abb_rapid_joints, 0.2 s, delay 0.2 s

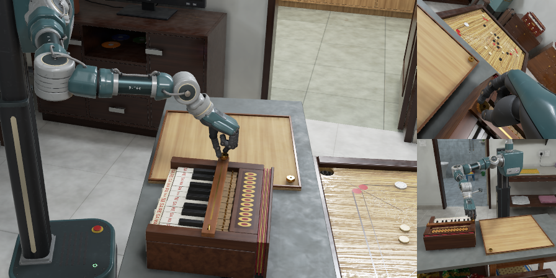R joints 42 82 -48 87 79 -47 8, 536 -498 156, 0 -1 -100, 100 -4 0, 0, tips 6 36 125, 25 55 124, 6 45 70, -10 42 62, -21 41 56. Torso joints 729. Base. Camera 312 -1855 960, 12 86 -49, 99 -12 2
MoveAbsJ [41.7,81.9,-48.3,87.0,78.8,-46.5,7.6], vmax, fine, tool0;
g_MoveTo 0.0;
Set_thumb [5.5,36.1,124.7];
Set_index [24.8,54.8,124.1];
Set_middle [6.4,45.2,69.5];
Set_ring [-9.6,42.0,62.1];
Set_little [-21.3,40.9,56.2];
Set_torso [729.2];
Set_base [0.0,0.0,0.0];

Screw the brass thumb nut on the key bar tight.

MoveAbsJ [41.6,81.6,-48.3,86.6,79.0,-46.3,7.4], vmax, fine, tool0;
Set_thumb [17.4,45.3,120.5];
Set_index [18.2,51.8,121.2];
Set_middle [6.4,45.2,68.6];
Set_ring [-9.7,42.0,61.7];
Set_little [-21.8,41.0,56.3];
Set_base [0.0,0.1,0.0];
